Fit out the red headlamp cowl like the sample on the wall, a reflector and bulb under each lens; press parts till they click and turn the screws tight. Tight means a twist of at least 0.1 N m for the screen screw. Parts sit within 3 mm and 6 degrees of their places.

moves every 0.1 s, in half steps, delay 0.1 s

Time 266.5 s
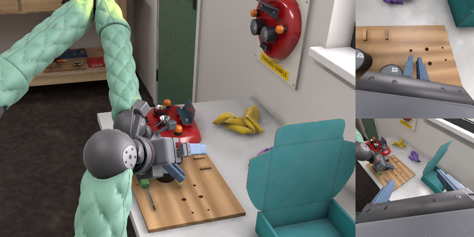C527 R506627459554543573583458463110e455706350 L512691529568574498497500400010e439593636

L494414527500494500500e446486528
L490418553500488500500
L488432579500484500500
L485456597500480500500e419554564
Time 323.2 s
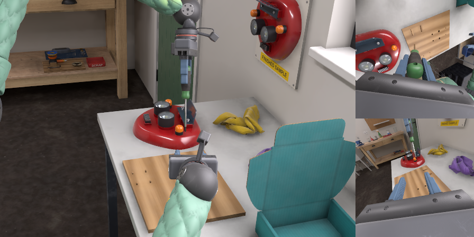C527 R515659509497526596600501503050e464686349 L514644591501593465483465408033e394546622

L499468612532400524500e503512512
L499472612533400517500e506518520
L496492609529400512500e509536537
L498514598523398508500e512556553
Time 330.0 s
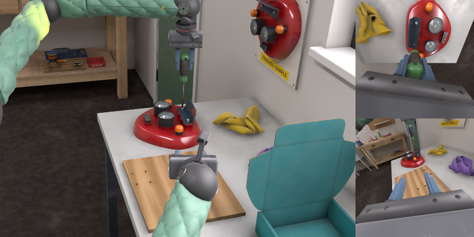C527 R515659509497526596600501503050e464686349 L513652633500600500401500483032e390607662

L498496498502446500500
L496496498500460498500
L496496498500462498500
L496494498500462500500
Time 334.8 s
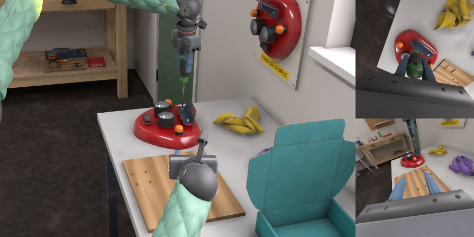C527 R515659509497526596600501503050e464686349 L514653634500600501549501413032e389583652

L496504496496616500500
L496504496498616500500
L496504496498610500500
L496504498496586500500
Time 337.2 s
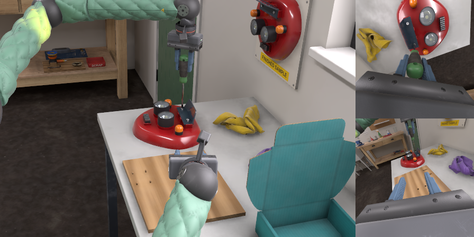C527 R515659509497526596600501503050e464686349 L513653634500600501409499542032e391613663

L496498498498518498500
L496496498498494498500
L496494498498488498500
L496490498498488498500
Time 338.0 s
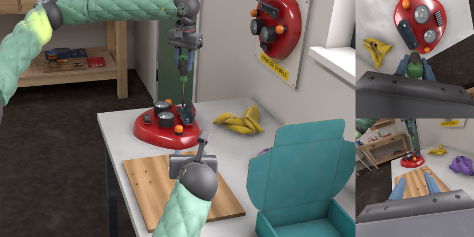C527 R515659509497526596600501503050e464686349 L513652634500600500410500544032e391615664

L498496496500388500500
L498494498500388500500
L498494498500392500500
L496496500500418500500
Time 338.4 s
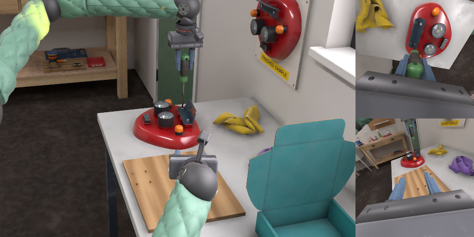C527 R515659509497526596600501503050e464686349 L514652633500600500407500464032e390606661

L496496498500444500500
L496496498500460500500
L498496498502464500500
L498496498502464500500
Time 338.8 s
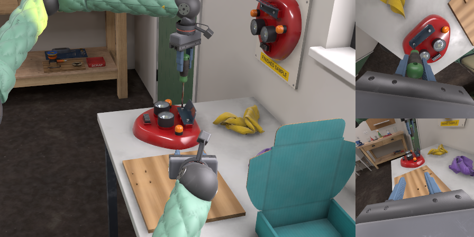C527 R515659509497526596600501503050e464686349 L514652633500600500434499425032e389600660

L496494498500462498500
L496494498500462498500e512494495
L496496500500464500500
L498496498500464500500
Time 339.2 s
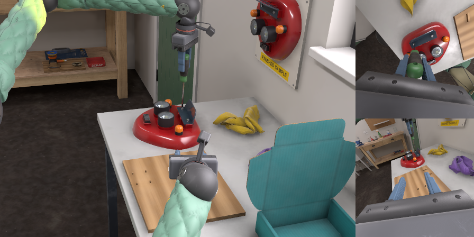C527 R515659509497526596600501503050e464686349 L514652633500600500458500409032e389597659

L498494498500462500500
L498494498500462500500
L496496498500458500500
L498496498500432500500
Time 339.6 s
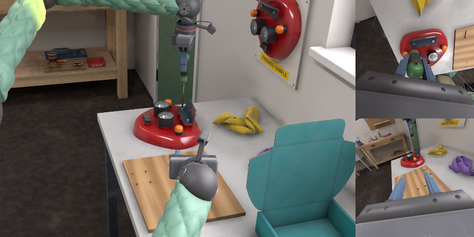C527 R515659509497526596600501503050e464686349 L514652633500600500484500401032e389594657

L498496500500406500500
L498494498500392500500
L498496498502386500500
L498494500502386500500
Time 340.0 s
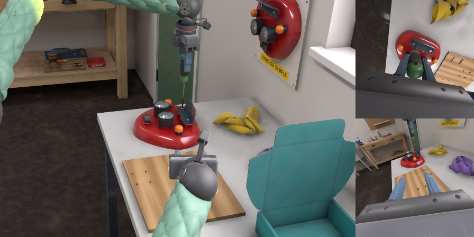C527 R515659509497526596600501503050e464686349 L514652633500600500536500407032e389585653

L496494500500394500500
L496494500500418500500
L498496498500446500500
L498496500500460500500
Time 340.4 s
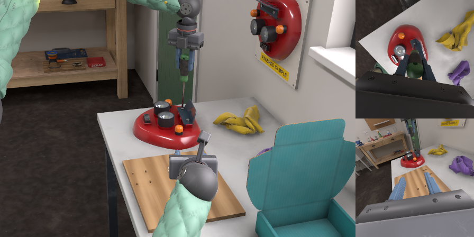C527 R515659509497526596600501503050e464686349 L514652634500600500594500466032e389572645

L498496500500462498500
L496494498500464500500
L496494496500460500500
L498496498500432500500
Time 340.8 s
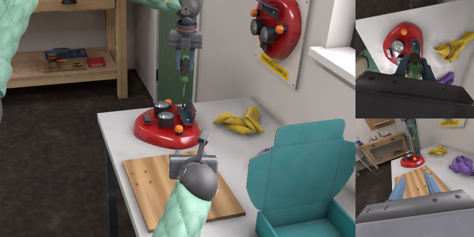C527 R515659509497526596600501503050e464686349 L514652634500600500600500495032e390567642

L496496498500404500500
L496494498502390500500
L496496498502394500500
L498502498500432500500e533476465
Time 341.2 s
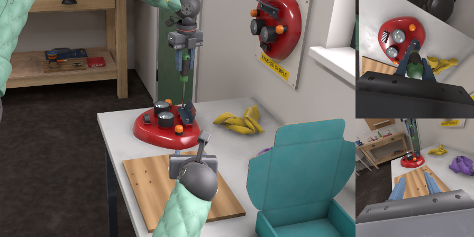C527 R515659509497526596600501503050e464686349 L514652634500600500583500556032e392556632

L498510500500466500500
hold
L496510502
hold
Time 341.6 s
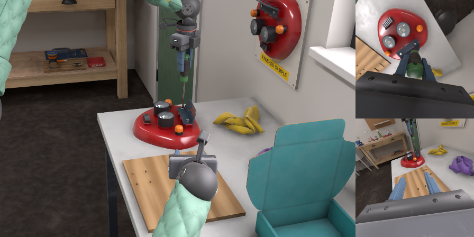C527 R515659509497526596600501503050e464686349 L514652634500600500560500580032e395551627

hold
L498500498
L498492498
L498490498
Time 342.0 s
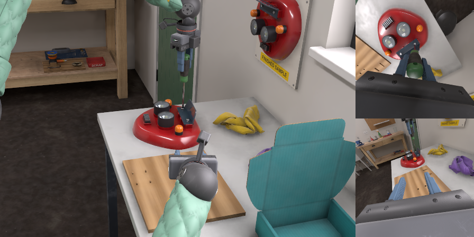C527 R515659509497526596600501503050e464686349 L514652634500600500560501580032e395551627

L496490498
hold
hold
L496496498
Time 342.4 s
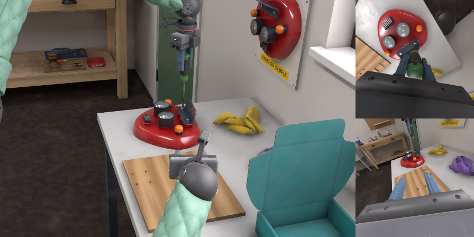C527 R515659509497526596600501503050e464686349 L514651634500600500561500579032e394551626

L494498500
L498502500
L500504498
L500502500
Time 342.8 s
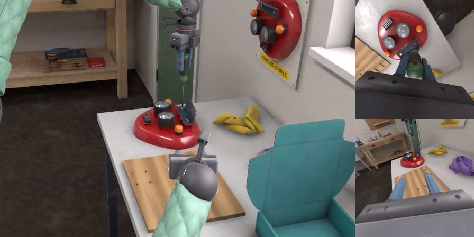C527 R515659509497526596600501503050e464686349 L514652634500600500561500579032e394551626

hold
L496496502
L494498502
L494498500
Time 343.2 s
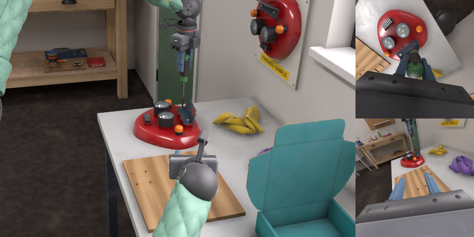C527 R515659509497526596600501503050e464686349 L514653634499600500561501579032e395551627

L494496498
L494496496
L494496494
hold
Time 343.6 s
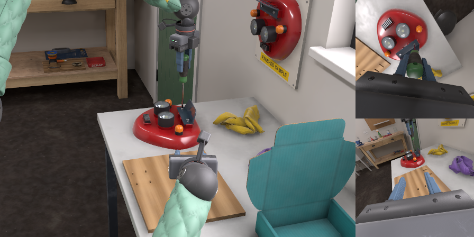C527 R515659509497526596600501503050e464686349 L513653634501600500561500579032e394551627

L496496494
L500496494
hold
L502496496
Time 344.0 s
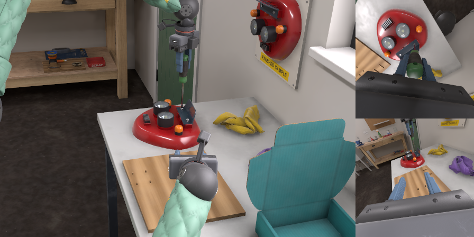C527 R515659509497526596600501503050e464686349 L513653634500600501561499579032e394550626

L502496498
L502498500
hold
L498498500
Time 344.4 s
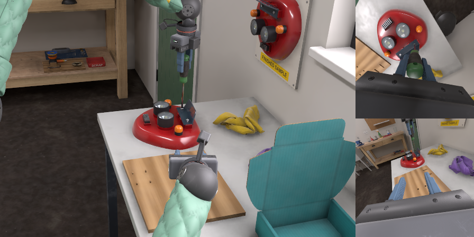C527 R515659509497526596600501503050e464686349 L514653634499600500561501579032e395551626

L496500500
L496502500
L496504498
hold
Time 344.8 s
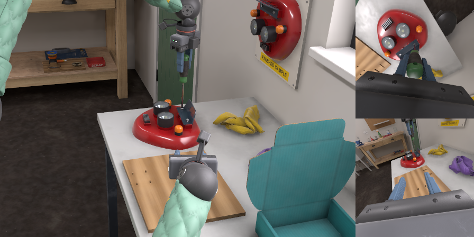C527 R515659509497526596600501503050e464686349 L513653634499600500561501579032e395551627

hold
L498504500
hold
L498504500500508498500
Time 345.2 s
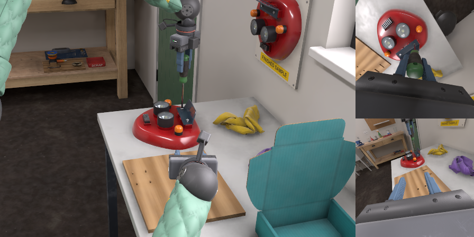C527 R515659509497526596600501503050e464686349 L513653634499600500561500579032e395551627

L498504498500546498500
L500504498500588498500
L500504498500610498500
L500504498498614498500
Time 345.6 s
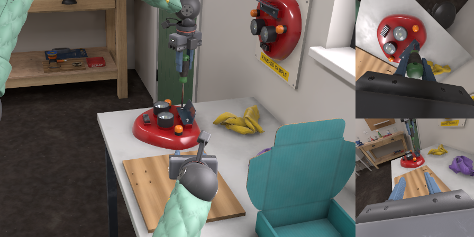C527 R515659509497526596600501503050e464686349 L513653634499600500583501556032e393556632

L500504496498614498500
L500504496498616498500
L500504494498614496500
L498504494498616496500
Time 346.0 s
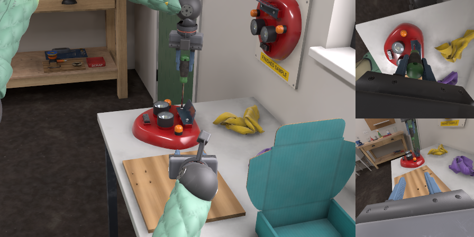C527 R515659509497526596600501503050e464686349 L514653634498600501597502477032e391570643

L498504494496614498500
L498504494496614498500
L498504494496614498500
L498504494496614498500
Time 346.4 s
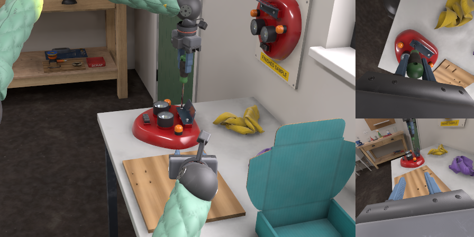C527 R515659509497526596600501503050e464686349 L514653634499600502546502411032e389583652

L498504494496616498500
L498504496496608498500
L496504496496584498500
L496504496496554498500
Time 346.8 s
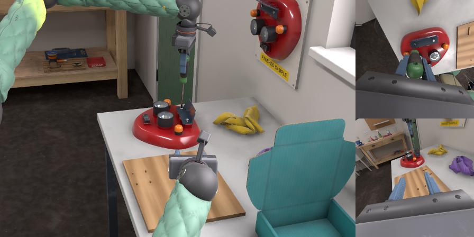C527 R515659509497526596600501503050e464686349 L514653633499600502467501406032e389595657

L498504496498542498500
L498504496498540498500
L498504496496538498500
L498504496496544498500
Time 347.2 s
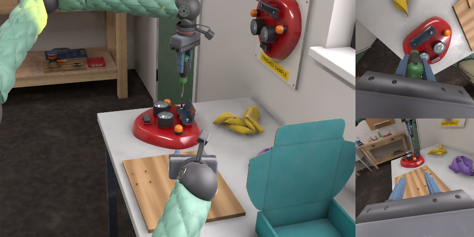C527 R515659509497526596600501503050e464686349 L513653633499600502439501421032e390600659

L496504496496570498500
L496504496498594498500
L496504498498580498500
L498504498496554498500
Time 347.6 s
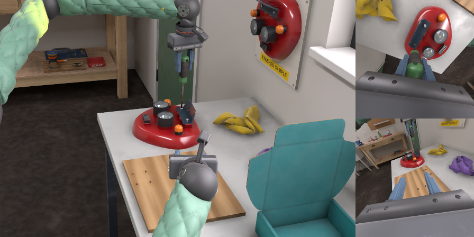C527 R515659509497526596600501503050e464686349 L513653633499600501411500454032e390606661

L498504498498542498500
L498504496498540498500
L498504498498538498500
L498504498498542498500
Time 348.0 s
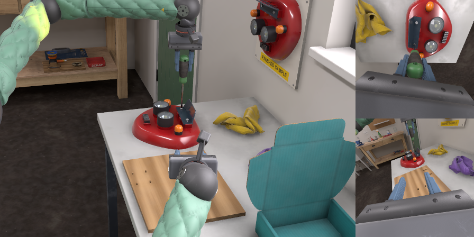C527 R515659509497526596600501503050e464686349 L513653633499600501400499496032e390609662

L498504498498570498500
L498502498498586498500
L498496498498550498500
L498490498498496496500
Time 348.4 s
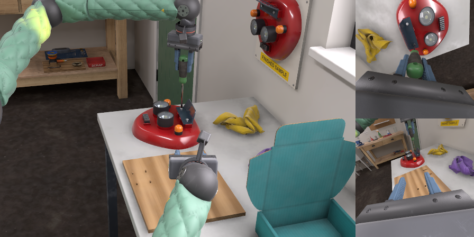C527 R515659509497526596600501503050e464686349 L513653633499600501409498541032e391613663

L498488496498468496500e508494497
L496488496500464498500e510488495
L496492496500464498500
L496496498500462500500
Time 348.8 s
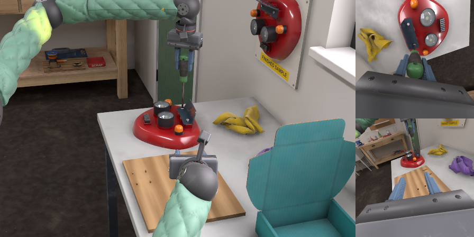C527 R515659509497526596600501503050e464686349 L513652633500600500404500529032e391613663

L496496498500462500500
L496496498500458500500
L496496498500432500500
L498496498500408500500
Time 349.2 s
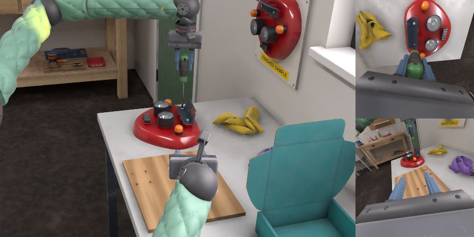C527 R515659509497526596600501503050e464686349 L513652633500600500400500501032e390611663

L498496498500420500500
L498496498502448500500
L496496498502462500500
L496494498500464500500
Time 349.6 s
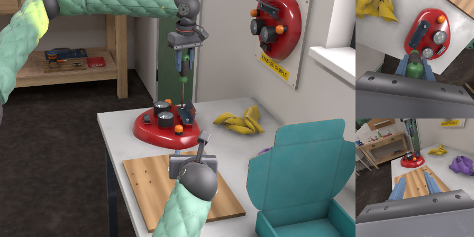C527 R515659509497526596600501503050e464686349 L513652633500600500414500448032e390604661

L498496498500464498500
L498496500500458500500
L498496500500432500500
L498494498500404500500
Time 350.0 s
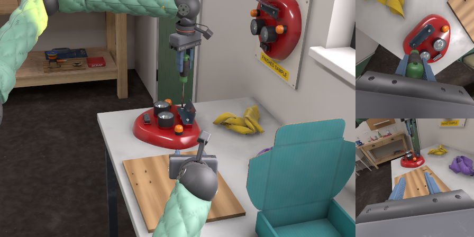C527 R515659509497526596600501503050e464686349 L514652633500600500433500426032e389601660

L498494498500390500500
L498494498500392498500e512456479
L498496500502420498500
L496496500500446500500
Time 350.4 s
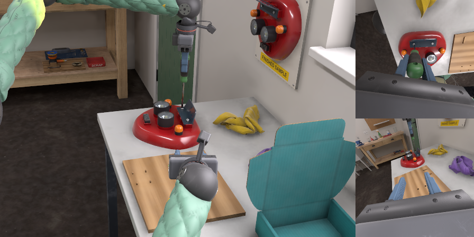C527 R515659509497526596600501503050e464686349 L514652633500600500501500400032e389591656

L496496500500460500500
L496496498500464500500
L498494498500462500500
L498494498500458500500
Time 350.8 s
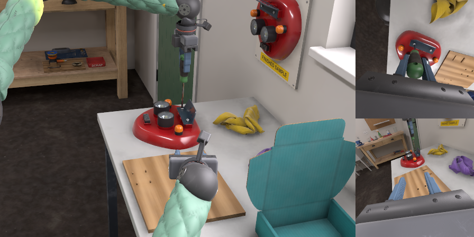C527 R515659509497526596600501503050e464686349 L514652633500600500535500406032e388586654

L496496500500432500500
L496496500500404500500
L496494500500390500500
L496494498500390500500
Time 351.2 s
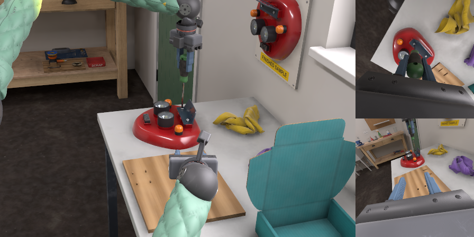C527 R515659509497526596600501503050e464686349 L514652634500600500577500436032e388578649

L496494498500386500500
L496496500500386500500
L496496500500386500500e532442447
L496496498500388500500
